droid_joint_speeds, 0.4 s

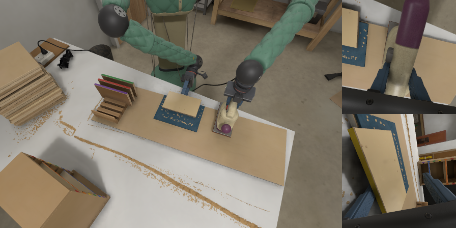R joints 92 5 -133 108 28 -107 -126, 728 20 858, 86 -40 -31, 28 -13 95, 90. L joints 93 39 -101 86 -88 81 -158, 895 220 989, 0 0 -100, 42 91 0, 34. Torso joints 721. Base. Camera 1306 -76 1669, -49 1 -87, 8 100 -3

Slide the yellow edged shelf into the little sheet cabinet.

[0.00, 0.00, 0.00, -0.01, 0.00, 0.01, -0.01, 0.34, 0.00, 0.00, 0.00, 0.00, 0.00, 0.00, 0.00, 0.78, 0.000, 0.000, 0.000, 0.000]
